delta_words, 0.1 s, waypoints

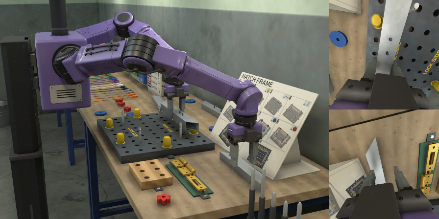R 237 498 1151, 0 100 0, -95 0 -32, 54. L 42 472 1601, 0 100 0, -94 0 -34, 40. Base. Camera 1384, 0 27 96, 100 1 0

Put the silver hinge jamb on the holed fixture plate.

R right 22 down 7 away 10 tipaway 0 L up 3 tipaway 0 close 10 B500500500
